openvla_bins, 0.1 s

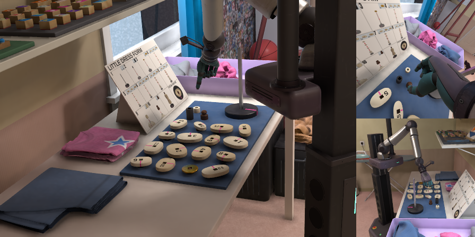R 80 -136 1975, -22 89 40, 15 -38 91, 31, tips 15 15 125, 15 79 126, 6 44 74, -10 40 67, -21 39 60. Base. Camera 783, -7 -93 -37

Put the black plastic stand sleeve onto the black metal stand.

122 141 136 130 135 136 83 128 128 128 128 128 128 128 128 128 128 128 128 128 128 128 128 128 128
